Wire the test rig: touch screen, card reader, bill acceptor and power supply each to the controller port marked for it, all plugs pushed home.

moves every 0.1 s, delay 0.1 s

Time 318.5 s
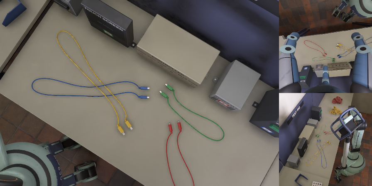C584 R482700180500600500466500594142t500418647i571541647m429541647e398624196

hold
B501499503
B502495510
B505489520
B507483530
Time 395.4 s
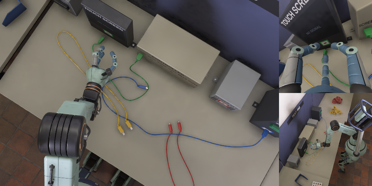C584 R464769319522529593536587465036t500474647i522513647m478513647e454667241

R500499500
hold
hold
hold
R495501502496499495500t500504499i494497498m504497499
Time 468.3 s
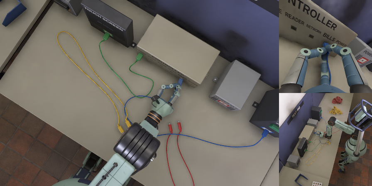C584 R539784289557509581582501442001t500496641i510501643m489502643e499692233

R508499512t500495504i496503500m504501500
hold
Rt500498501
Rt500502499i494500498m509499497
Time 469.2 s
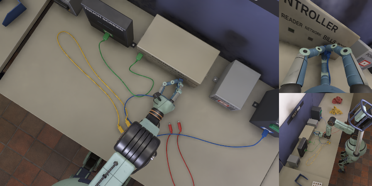C584 R541784292557509581582501442006t500491645i511503644m488503645e499692234

R499499503498509501500t500507496i487496494m514496493
R498499504498511501500t500508496i486496493m516495492
R498499505498511501500t500509496i485495492m517494491
R499499506498509501500t500509495i484494491m518493490
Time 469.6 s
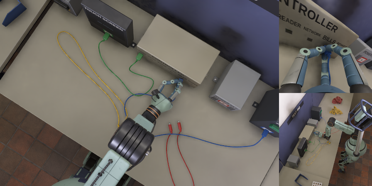C584 R540783292568512572572500431005t500493644i511503645m488504646e492690238

R501500507498506501500t500509495i483493490m519492489
R503500506t500509494i482492489
R504500506499500499500t500509495i481492489m520491488
R504500506500501500500t500510494i480492488m521491487
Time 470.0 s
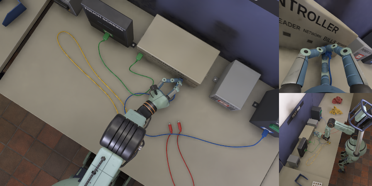C584 R540783293572513568569499428003t500495643i511503645m488504645e489690239

R504500507502502502500t500510494i479491487m522490486
R504500506501501502500t500511494i478491486m523490485
R505501506499500500500t500511494i477491485m524489484
Rt500511493i476490484
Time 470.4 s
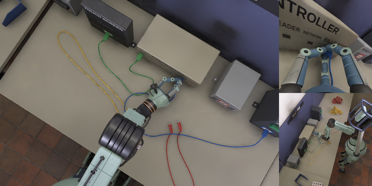C584 R540783294573514567568500426002t500495642i511502645m489504645e488689240

Rt500512493i475490483m525489483
R505501505500499500500t500513492i474490482m526488482
Ri473489481m527488481
Rt500514492i472489480m528488480
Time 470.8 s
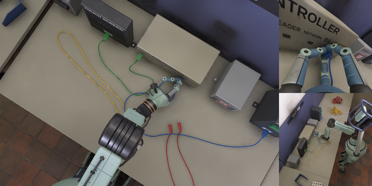C584 R540783294572514568568500427002t500496642i511503644m489503645e489690240

hold
hold
R504501505502502499500t500515490i470487477m530487477
R503502506503505498500t500516489i469487476m531486476
R503502506503505498500i469487475
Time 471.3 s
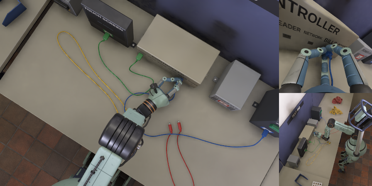C584 R540783294574512566567500425001t500496642i511503645m489503645e487691241

R504501506503504499500
hold
R505501506
hold
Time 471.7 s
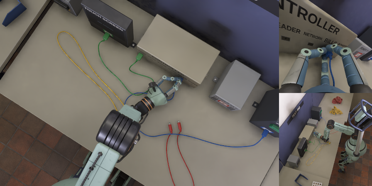C584 R540783295577509563563502422001t500497642i511503644m489503645e486693242

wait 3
Rt500514491i468487475m532487475
hold
hold
R503501503
R501501501t500511494i475489483m525489483
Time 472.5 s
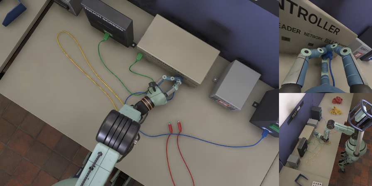C584 R540783295577508563563502422001t500497642i511503644m489503645e486693242

R500501500t500504498i490496495m509496495
R498501498t500499500i501501500m499500500
R490499497t500497500i502502500m497502500
R482497495i502501499
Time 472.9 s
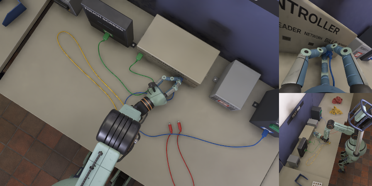C584 R538783294577509563563502422005t500495642i513504645m487504645e485693243

R473489491499503501500
R468481489498507502500t500495502i501502501m499502501
R468478488497513504500t500493503i501503502m499502501
R470480487495519506500t500487503i506506502m495505501
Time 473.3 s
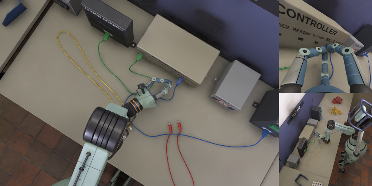C584 R524776288585515551551501414013t500488644i514506646m485506646e473683244

R472485487494521507500t500488502i506506501m494505501
R472489487494522507500t500491502
R472492487494523508500m497503500
R473495487494524508500
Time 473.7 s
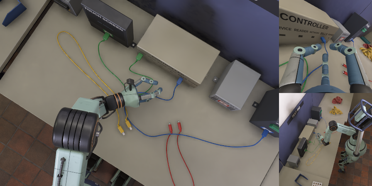C584 R513772281594528520522497402029t500478647i520511646m480511646e457672244

R473497488494524508500t500499500
R473498488494524509500
R474498488494525509500
R474499488494525509500
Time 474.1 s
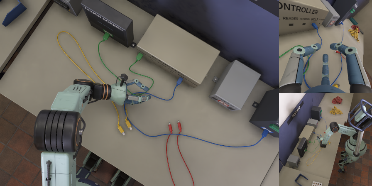C584 R501771274590540484487489401030t500477647i520512647m480512646e449670243

R474500487493525509500
R473500487493525509500
R474501487494525509500
R474502486494525509500
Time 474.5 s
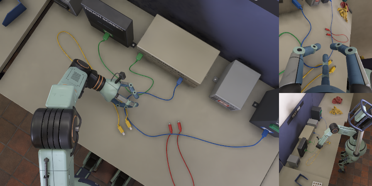C584 R491772268575547454459478411030t500477647i520512647m479512646e447674245

R472503485493525509500
R472505484493525509500
R474511481493525508500
R478517480494523508500
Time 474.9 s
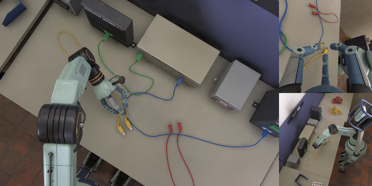C584 R477775259543548424432461437030t500477647i520512647m479512646e450680248

R488520481496517506500
R498519483498510504500
R501512489499505502500
R501505496
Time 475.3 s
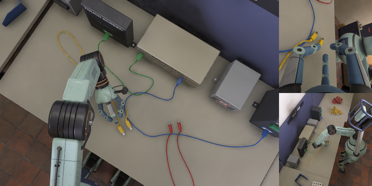C584 R475781253531547417427456448030t500477647i520512647m479512646e454685250

R500502499500501500500
hold
hold
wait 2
R502505492500497500500
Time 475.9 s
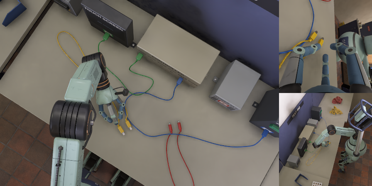C584 R475782253530547417426456448030t500477647i520512647m479512646e454686250

R504511484500494500500
R505515481500493500500
R505517482500494500500
R504517487
